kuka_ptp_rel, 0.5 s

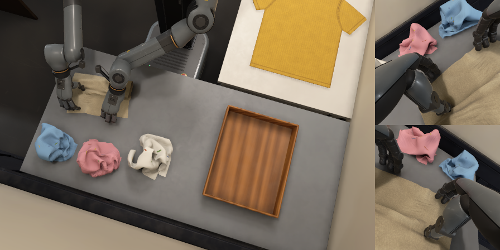R joints 10 19 -23 77 17 -43 23, 584 -206 19, -3 17 -99, 100 4 -2, 69, tips 17 4 124, 27 90 125, 6 88 124, -16 90 121. L joints 35 9 -67 59 2 -44 80, 584 -58 22, -2 -17 -99, -100 2 1, 69, tips 17 -4 124, 27 -89 125, 6 -89 125, -16 -89 121. Torso joints 820. Base. Camera 783 347 1165, -19 -6 -98, -30 95 0

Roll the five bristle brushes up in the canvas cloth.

R: PTP_REL {A1 0.07, A2 0.00, A3 0.00, A4 -0.12, A5 0.06, A6 0.04, A7 -0.03}
R: GRIP(69.0)
R: SET_middle({middle_x 0.0, middle_y 2.4, middle_z 0.2})
L: PTP_REL {A1 -2.84, A2 1.04, A3 -0.44, A4 2.45, A5 -8.61, A6 0.21, A7 4.89}
L: GRIP(41.0)
L: SET_thumb({thumb_x 0.0, thumb_y -8.6, thumb_z 0.1})
L: SET_index({index_x -0.7, index_y 11.6, index_z 0.1})
L: SET_middle({middle_x 0.0, middle_y 11.3, middle_z 0.1})
L: SET_ring({ring_x 1.0, ring_y 10.9, ring_z 0.0})
